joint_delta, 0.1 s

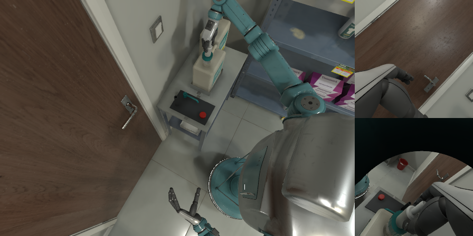R joints 86 55 -36 40 88 -115 -82, 486 -512 371, -7 1 -100, 30 95 -2, 14, tips 15 27 124, 15 67 125, 6 45 63. L joints -20 48 -20 124 46 20 70, 377 160 261, 35 -93 7, -92 -36 -12, 96, tips 15 12 123, 21 -106 124, 4 -106 125. Torso joints 301. Base. Camera 362 143 1131, 18 -31 -93, -94 -35 -6

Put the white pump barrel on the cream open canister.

R485504507507501519536486t502522493i504478493m500500500 B500500500
